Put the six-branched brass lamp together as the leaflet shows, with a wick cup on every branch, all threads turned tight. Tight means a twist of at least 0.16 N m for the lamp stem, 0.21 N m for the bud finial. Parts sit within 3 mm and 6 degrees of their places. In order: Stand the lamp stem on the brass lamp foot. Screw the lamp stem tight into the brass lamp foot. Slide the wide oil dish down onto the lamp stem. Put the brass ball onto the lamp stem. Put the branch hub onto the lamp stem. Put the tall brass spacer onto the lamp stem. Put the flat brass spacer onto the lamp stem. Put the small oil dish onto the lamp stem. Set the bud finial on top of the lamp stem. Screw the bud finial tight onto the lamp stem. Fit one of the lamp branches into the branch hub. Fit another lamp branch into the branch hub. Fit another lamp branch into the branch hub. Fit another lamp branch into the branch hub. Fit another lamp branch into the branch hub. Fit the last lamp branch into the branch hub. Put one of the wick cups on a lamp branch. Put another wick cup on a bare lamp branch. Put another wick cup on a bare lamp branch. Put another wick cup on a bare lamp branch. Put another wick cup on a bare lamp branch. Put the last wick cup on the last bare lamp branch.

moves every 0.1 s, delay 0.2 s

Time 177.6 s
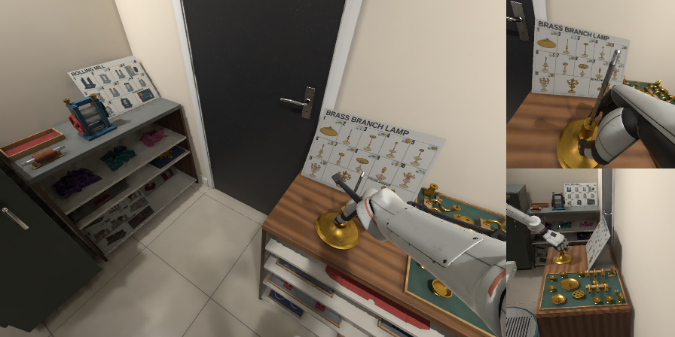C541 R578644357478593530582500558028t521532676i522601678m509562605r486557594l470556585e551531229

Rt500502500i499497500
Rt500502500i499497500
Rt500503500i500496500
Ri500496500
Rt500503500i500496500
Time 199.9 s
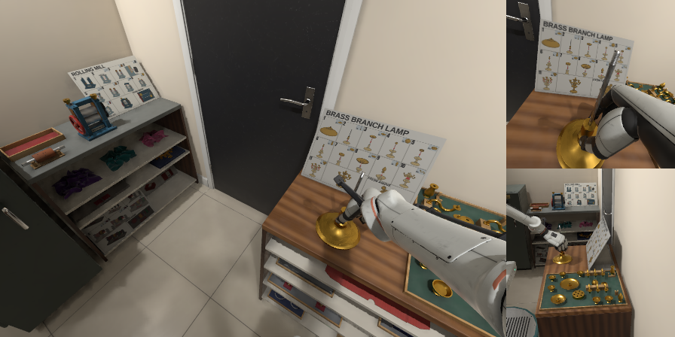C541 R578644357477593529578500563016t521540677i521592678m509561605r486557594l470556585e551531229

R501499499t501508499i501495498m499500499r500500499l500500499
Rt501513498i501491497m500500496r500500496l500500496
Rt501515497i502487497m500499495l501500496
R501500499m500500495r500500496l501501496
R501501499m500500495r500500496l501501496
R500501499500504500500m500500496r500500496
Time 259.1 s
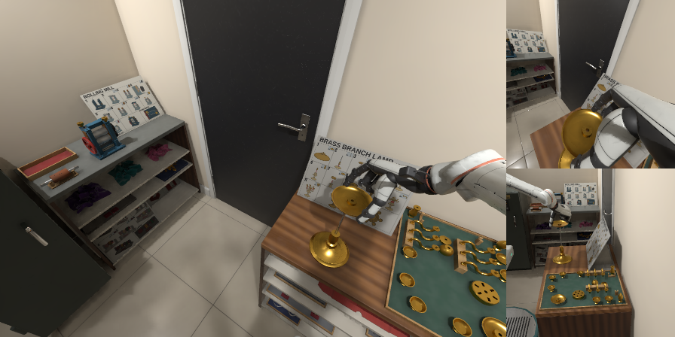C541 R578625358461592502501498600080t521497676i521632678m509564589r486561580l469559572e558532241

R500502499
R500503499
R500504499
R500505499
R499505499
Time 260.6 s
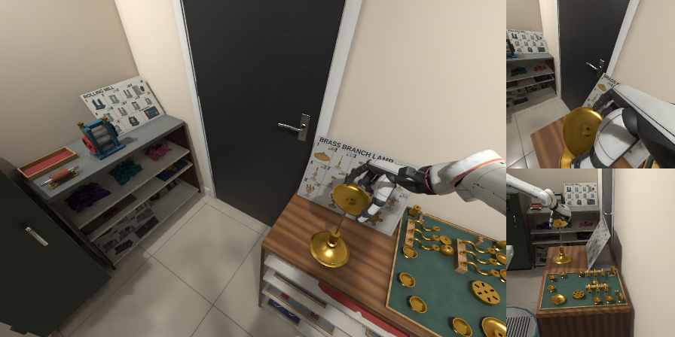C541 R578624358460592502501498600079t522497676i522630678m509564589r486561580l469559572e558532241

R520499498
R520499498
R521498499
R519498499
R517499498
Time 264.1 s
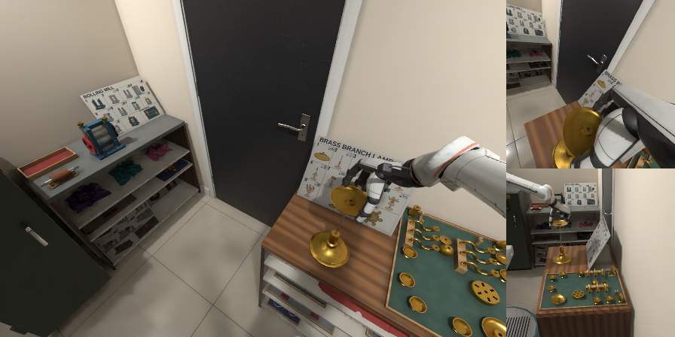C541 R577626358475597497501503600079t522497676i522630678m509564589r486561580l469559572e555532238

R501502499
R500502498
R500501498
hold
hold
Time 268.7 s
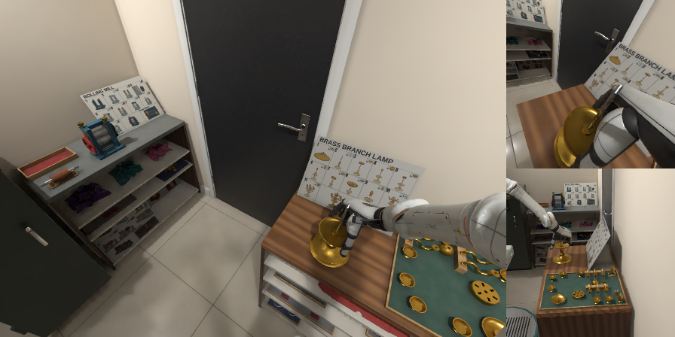C541 R577669358475597497501503600095t521487676i521645677m509562605r486557594l470555584e565536258

R528492498
R540493498501501500500t500506501i500492501
R547495497501502500500t500512501i500487501
R550497497501502500500t500513500i500487500
R551498497501502500500t500510500i500489500
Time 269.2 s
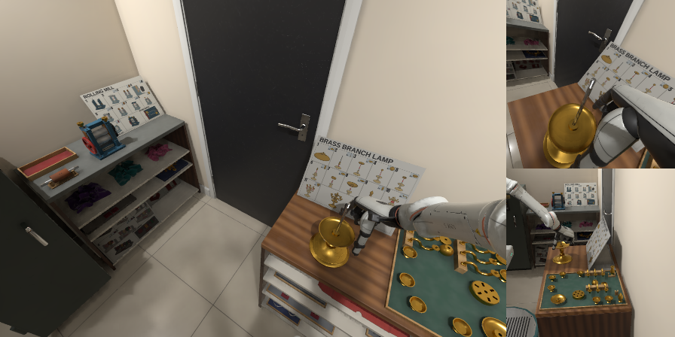C541 R589665358475597498502502600092t521489676i521643678m509562605r486557594l470555584e568537258

R552499497501503499500t500509500i500489500
R552500496502503499500t500511500i500488500
R550501496502503499500t500510500i500489500
R550502497501503499500t500509500i500488500
R550503497501503499500t500509500i500488500
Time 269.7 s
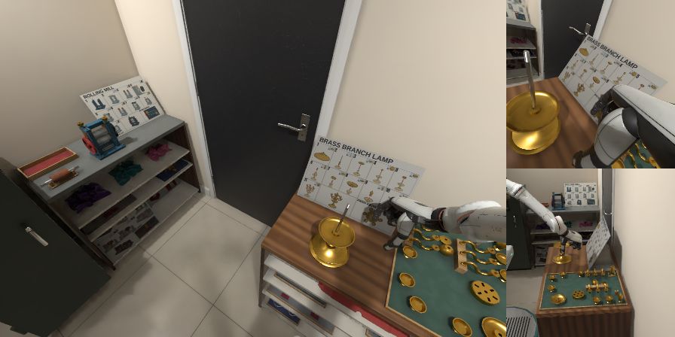C541 R617664356475597502507500600062t522508677i521621678m509562606r486557594l470555584e580542262

R551505496502503499500t500509500i500489500
R552506496502504499500t500509500i500494500
R550506497502503499500t500510500i500497500
R550507497502503498500t500502499i500495499m500500499
R549508497502503498500t500500499i500499500m499500500
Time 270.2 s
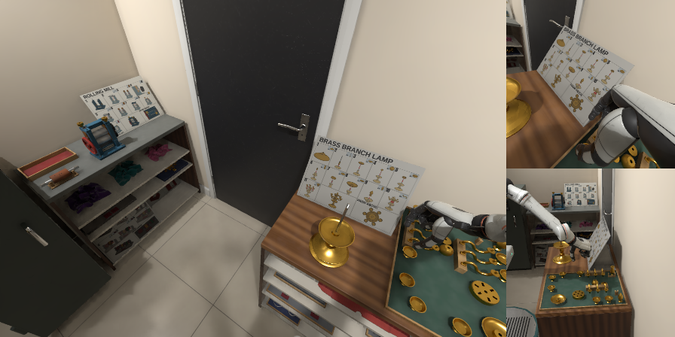C541 R645667355475597506512497599039t522523677i521604678m509562605r486557594l470555584e595550265

R548510497502503498500t499500500m500500501
R545511497502503499500t500508499i500495499m500500499r500500499l501500499
R539512497t500501500i499500500m500501500r500500501l501500501
R534512498501502499500t500501500i500499500r500500501
R526512499t500499501i500503501m500500501l500500501
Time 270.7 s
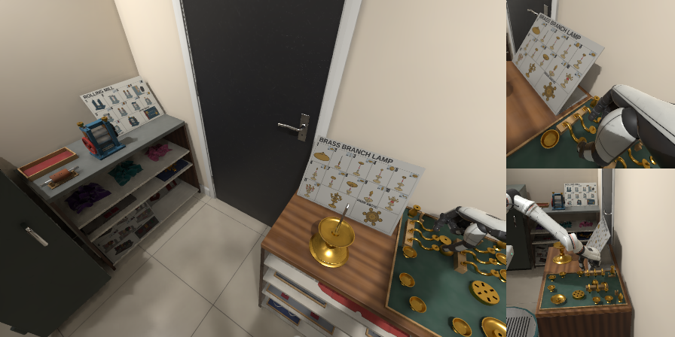C541 R672672354476597509517494598032t521528676i522602678m509561605r486557593l470555584e610563267

R519511499501501498500i500501500
R511508499t500501500
R505504500
R501500500
hold
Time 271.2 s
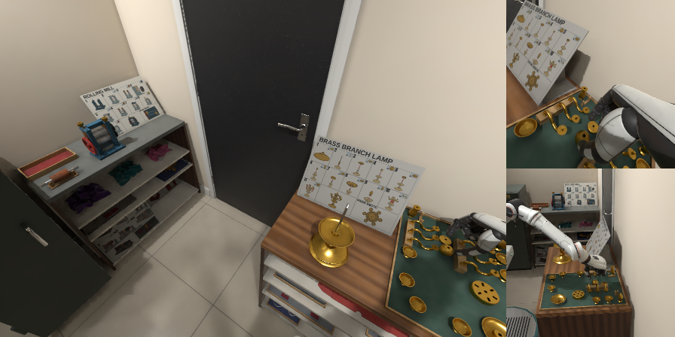C541 R686679353477597511518494598031t521530677i522603678m509562605r486557594l470555585e618575268

hold
R499499500500501500500
hold
hold
hold
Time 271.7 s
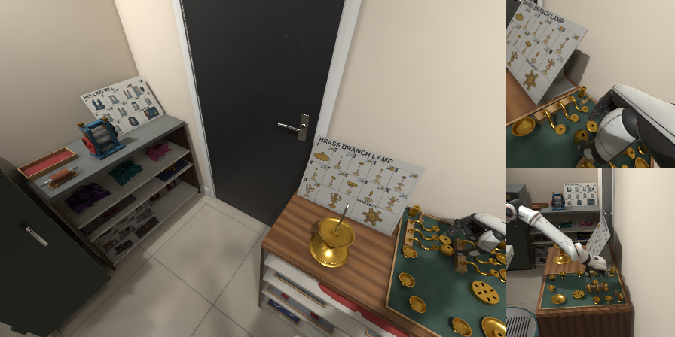C541 R686679354478597511519493598031t521530676i522603678m509562605r486557594l470555585e618575268

hold
hold
R498499500
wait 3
R499505499
R498512499500499500500
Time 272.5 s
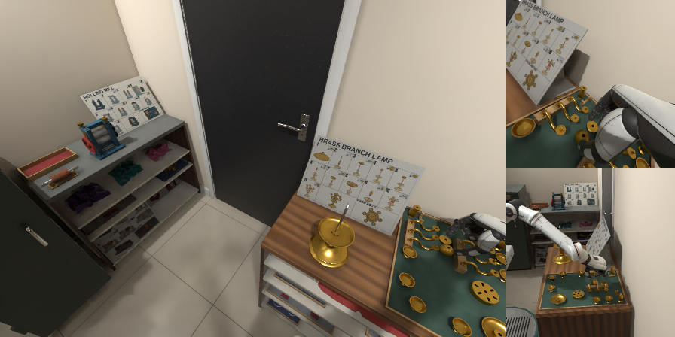C541 R686679354478597511519493598031t521530676i522603678m509562605r486557594l470555585e618575268

R498515499
R498513500
R498511499
R498511499
R499509499
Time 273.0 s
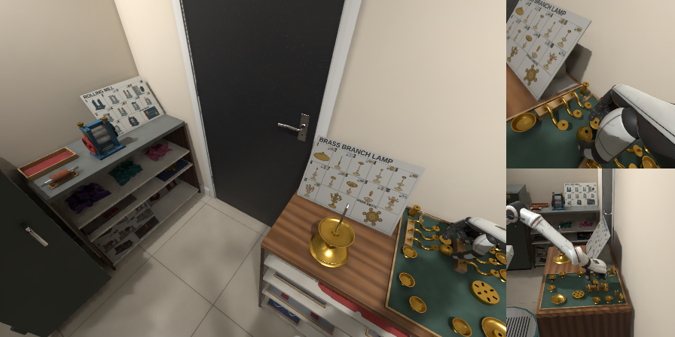C541 R686686354477597511518493598031t521530676i522603678m509562605r486557594l470555585e620578269

R500508500
R500506500
R499505499
R499502499
hold
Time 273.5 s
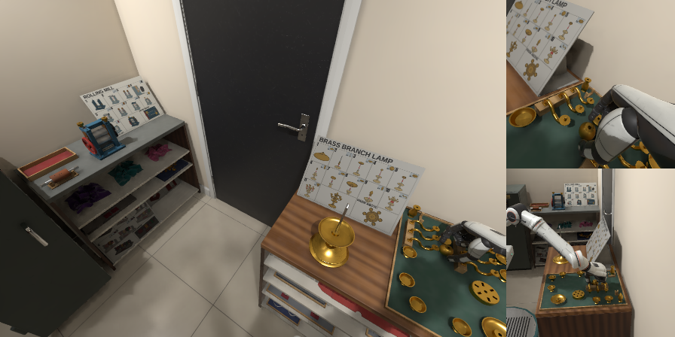C541 R686691354477597511518493598031t521530676i522603678m509562605r486557594l470555585e621581270

R499499500
hold
Rt500502500i500497500
Rt500505500i500495500
hold
Rt500504500i500495500
Rt500504500i500495500
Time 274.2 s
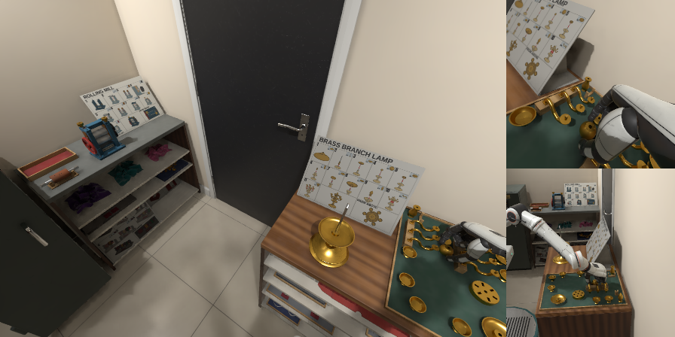C541 R686692354477597511518493598026t521533676i522600678m509561605r486557594l470555585e621581270

Rt500499500i500495500
Ri500495500
Rt500501500i500499500r500500499
R499500499t500508499i500494498m500500498r500500498l500500498
R499500499t501513498i501489497m500499495r500500496l501500496
Rt501515497i502485496r500500496l501501496
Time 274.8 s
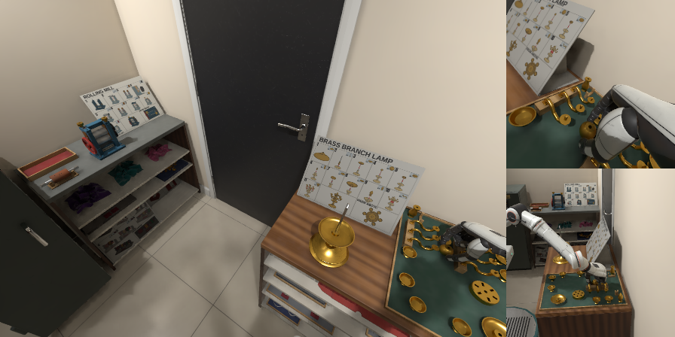C541 R686692354477597511518493598022t521535677i522594678m509561605r486557594l470555585e621581270

Rm500500495r500500496l501501496
Rt501515496i502485496m500500495r500500496l501501496
Rr500500496
Rt501515497m500500496r500501496l500501497
R499498500m500500496r500501496l500501497
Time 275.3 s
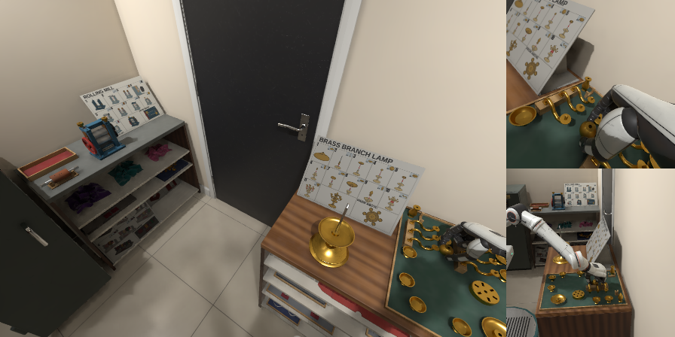C541 R686692354477597511518493598019t522537676i522593678m509561597r486557587l470556578e621581270

R499493500
R499488500m500501496r499501496l500501497
R500484500
R500483499
R499481499m500502498r500502499l500501499
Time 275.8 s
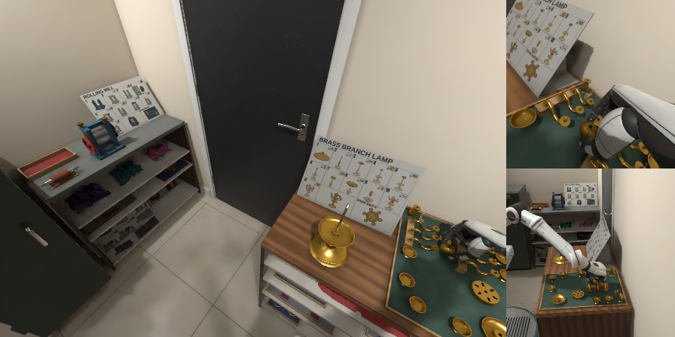C541 R685689354477597511518493598019t521537677i522593678m509562591r486558582l469558574e621580270

R497479500500498500500
R492472502500496500500
R486465503500494500500r499502499
R475460506500491500500
R465460508500488501500
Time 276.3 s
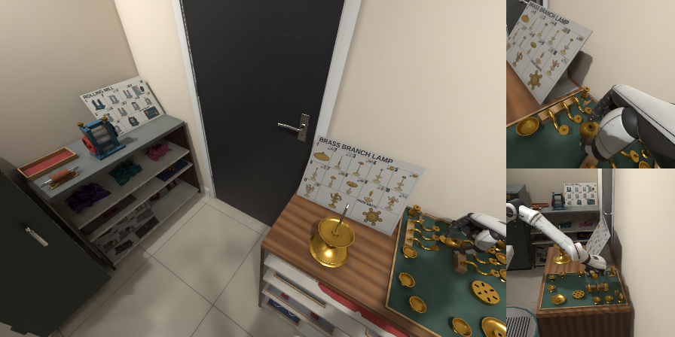C541 R683677354477597510514493599020t521537677i522593678m509564589r486560580l469559572e618574268

R458462509500485501500
R455466509500484501500
R453469510499483501500
R451471510499482501500
R451473510500481501500
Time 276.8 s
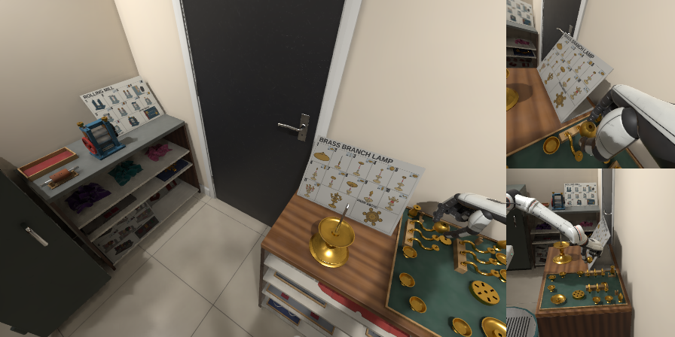C541 R663658358476597505490492599020t521537677i522593678m509564589r485561580l469559572e608563269

R449473510500481502500
R449475509499481502500
R449477509499481502500
R449477509499481502500
R448477508499481502500
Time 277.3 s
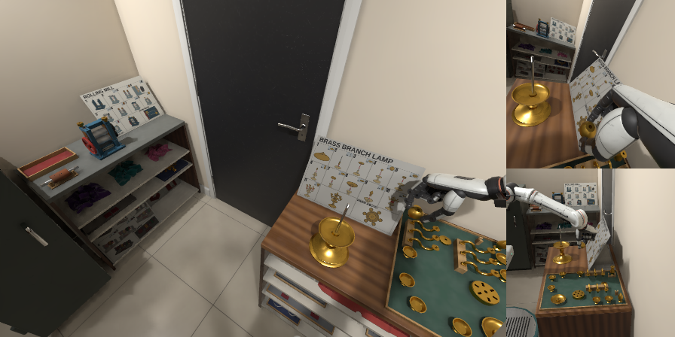C541 R637645363477597496457493590020t521537677i522593678m509564589r485561580l469559572e598556272

R448478507499482501500
R448479507500482501500
R448480505500484502500
R448480504499485502500
R450481502499487502500
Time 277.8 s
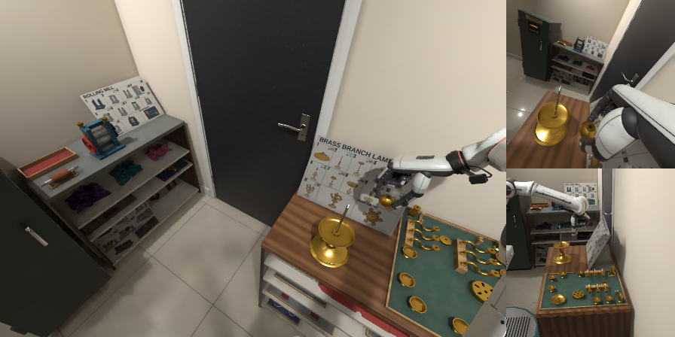C541 R609634367480597488429494570020t521537677i522593678m509564589r485561580l469559572e588552275

R455481500499489501500
R464484496500491501500
R471486494500494501500
R480489492499496501500
R487491492
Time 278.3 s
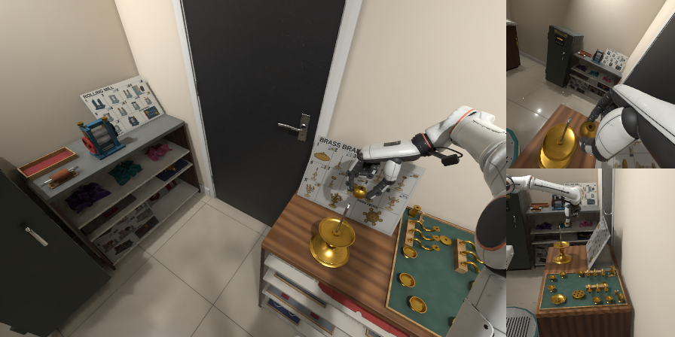C541 R585625366482597484416494554020t521537677i522593678m509564589r485561580l469559572e578547276

R494494494500499501500
R497497497
R499498499500499501500
hold
hold
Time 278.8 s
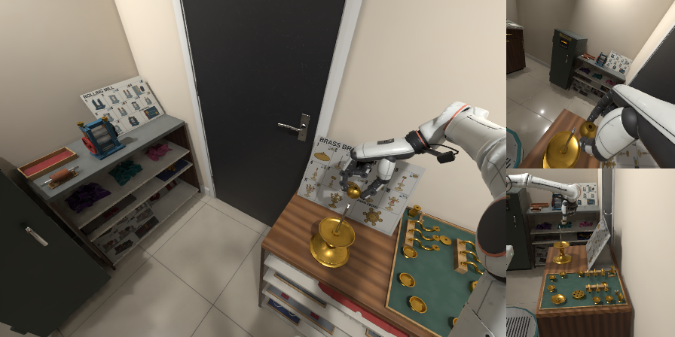C541 R580622364482597483414493551020t521537677i522593678m509564589r485561580l469559572e574545273

hold
hold
Rt503515496i501486496
R501499498
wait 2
R500498498
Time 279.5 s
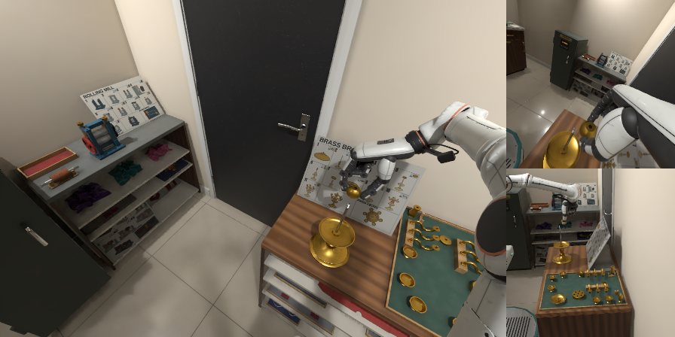C541 R580622364482597483414493550020t521537676i521593678m509564589r485561580l469559572e575545273

hold
R500498497
R496498493
R492498487500501500500
R491498484
R492499485500500499500
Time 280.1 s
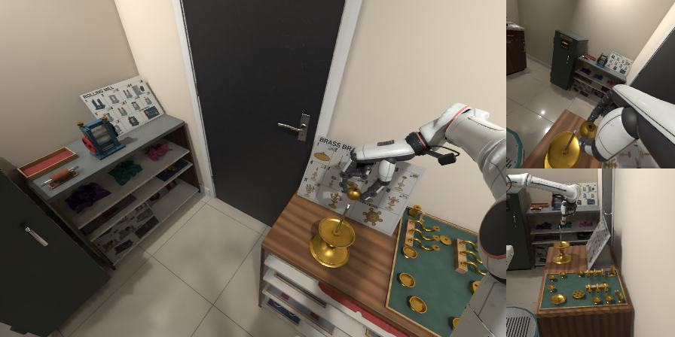C541 R579622362482597483414493551020t522537676i521593678m509564589r485561580l469559572e574544272

R495499490
R497499496
R499501498
R500502498
R500502499
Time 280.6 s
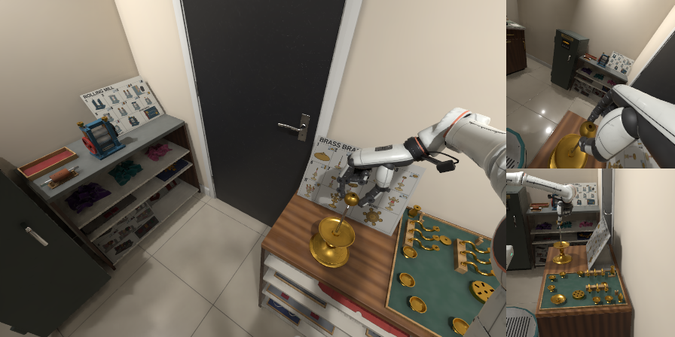C541 R576623357483597483414494551020t522537676i521593678m509564589r485561580l469559572e571541267

R500502499
R500502498t501515497
R500502498
hold
hold
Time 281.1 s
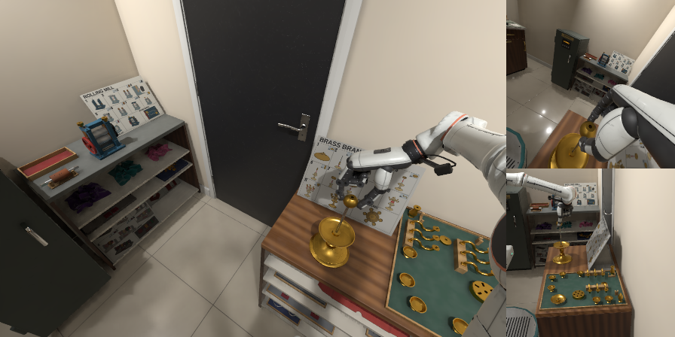C541 R576625357483597482414494551020t521537676i521593678m509564589r485561580l469559572e571541268

hold
R500504499
R500512499
R500520499
R500525498
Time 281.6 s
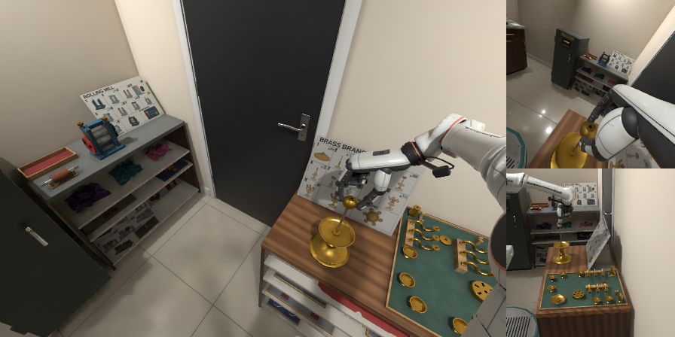C541 R576627357483597483414494551020t521537677i521593678m509564589r485561580l469559572e571541268

R500531498
R500535498
R500536498
R500533498
R500529498
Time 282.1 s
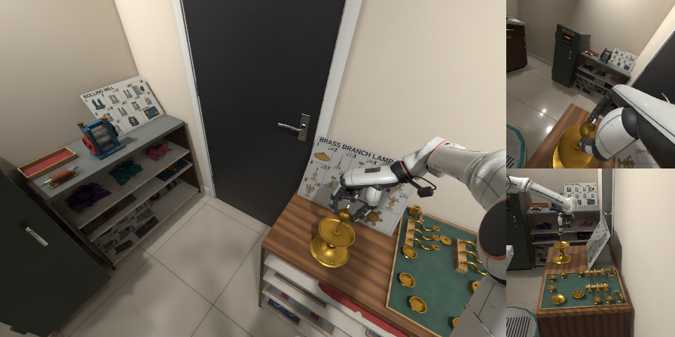C541 R576645357483597482414494551020t520537677i521593678m509564589r485561580l469559572e574544272

R500526498
R500520498
R500516498
R500511498
R500508498t502512498i502490498
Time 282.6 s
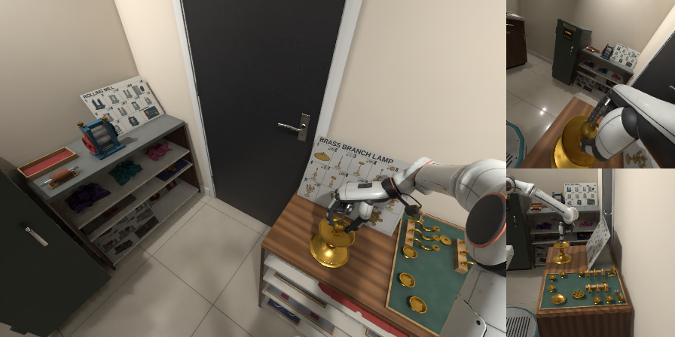C541 R576659357483597482414494551020t520537676i521593678m509564589r485561580l469559572e576548277

R500504498t501504499i501497499
Rt500499500i500501500
Rt500498500i500501500
Rt500498500i500501500
Rt500498500i500502500
Rt501495500i500506500m500499503r500499502l500499502
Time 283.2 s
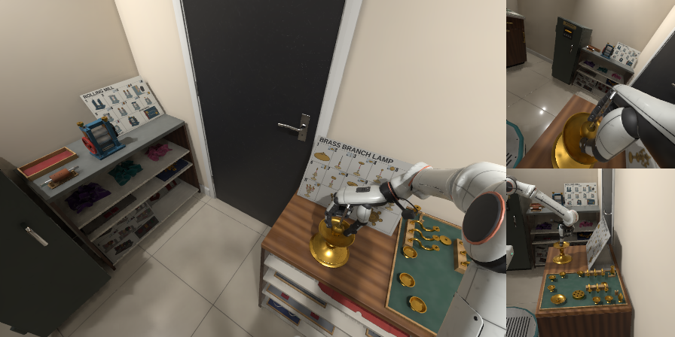C541 R576663357483597482414494551023t520535677i521596678m509564589r485561580l469559572e577549279

Ri500506500m500499508r500500505
Rt501497500m500499508r500499506l501497507
R501498500m500500509r501495506l501499504
R505495504500502500500m499500508r501496506l501498507
R512491508500505500500t501497500i500503500m500500503r500499506l501499506
R526491508500510500500t501492500i500508500m500500503r500501505
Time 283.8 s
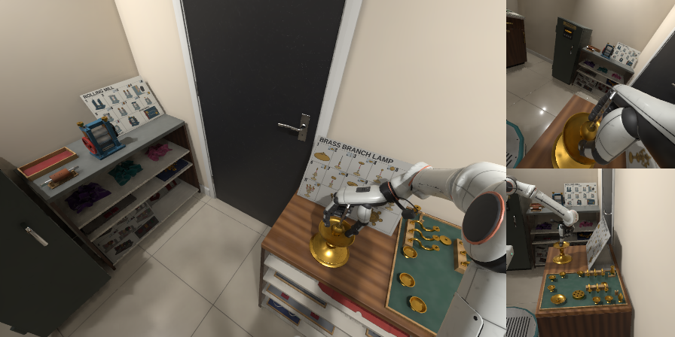C541 R576663357483597482414494551030t521531677i521602678m509563598r486559586l469557578e577549279

R538495502500514500500t500487500i500513500m500500503r500500503
R546498489500519500500t500486500i500513500m500499503r500500502l501500501
R549501476499523500500t500491500
R549502467499526500500
R547503465499528500500
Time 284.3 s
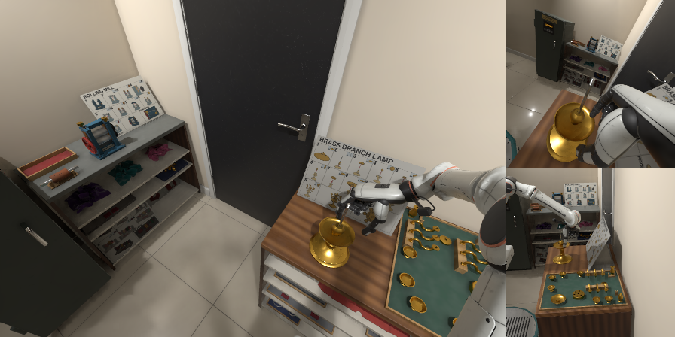C541 R592660359479597485427494568049t521518677i521616678m509562605r486557593l470556584e582549276

R545504465499529500500
R546504465499530500500
R546504466499531500500
R546504467498532500500
R548503468498533500500
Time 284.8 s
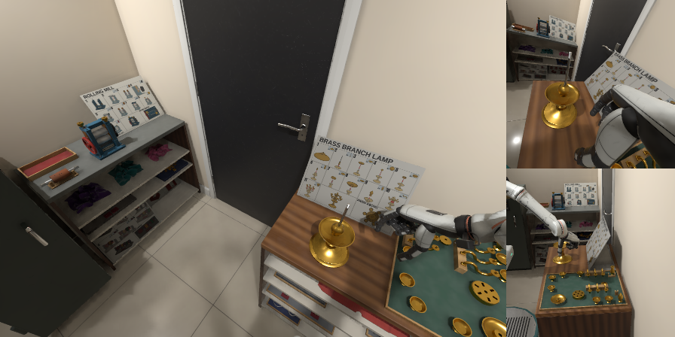C541 R617662342471596497473495596055t521514677i521619678m509562605r486557594l470556584e586543260

R549503470499534500500
R549504473499533500500
R549505476499532500500
R551505479499532500500
R551506481499531499500
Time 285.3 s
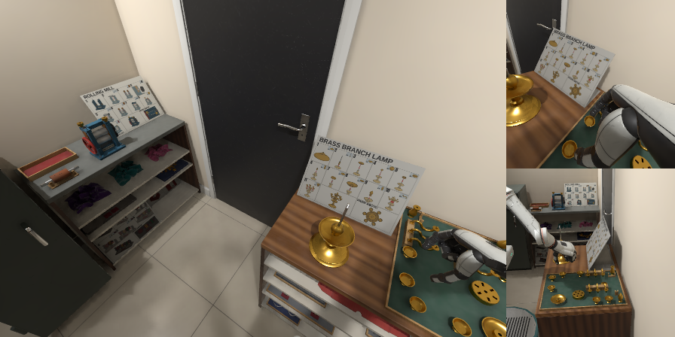C541 R644664328471595514534497594055t521514677i521619678m509562605r486557594l470556584e586540250

R552508484499530499500
R550510487499527499500
R548513490499524499500
R544516493499521499500
R537518495499517499500
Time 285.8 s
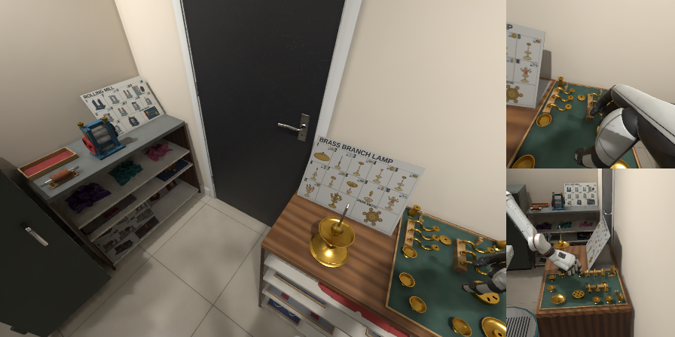C541 R673669319479594528579499561055t521514677i521619678m509562605r486557594l470556584e591542248

R529517496500513498500
R521515496500510498500
R514512496499507498500
R507506498
R502502500
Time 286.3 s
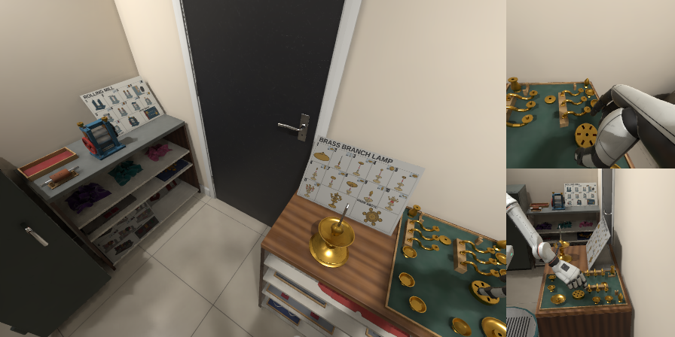C541 R692678316487594533593500536055t521514677i521619678m509562605r486557594l470556584e601549251

hold
hold
hold
hold
hold
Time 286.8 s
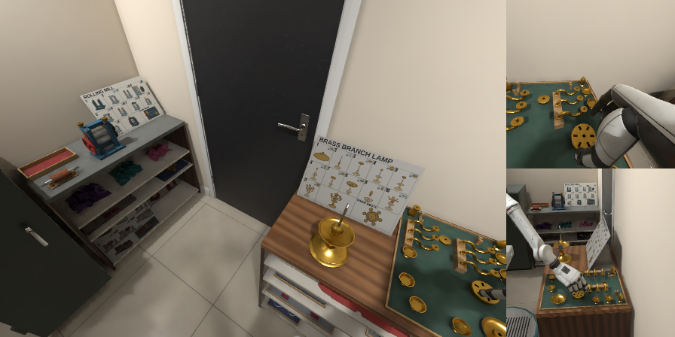C541 R694681316489594532594499533055t521514677i521619678m509562605r486557594l470556584e603551252

R498498500
R498498501
hold
hold
R499501499
R499507500
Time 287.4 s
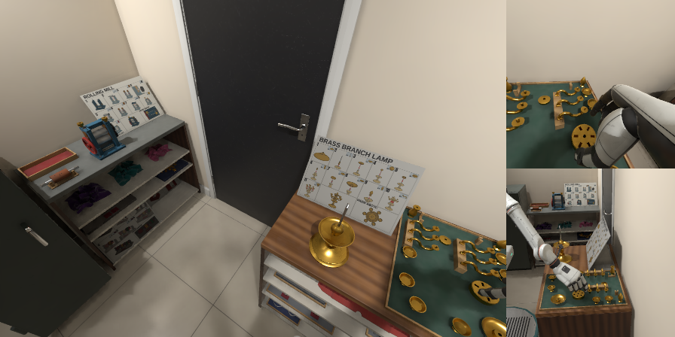C541 R694680316489594532594499533055t521514677i521619678m509562605r486557594l470556584e602550252

R499514500
R499519501
R499520500501501500500
R500517500
R500513499
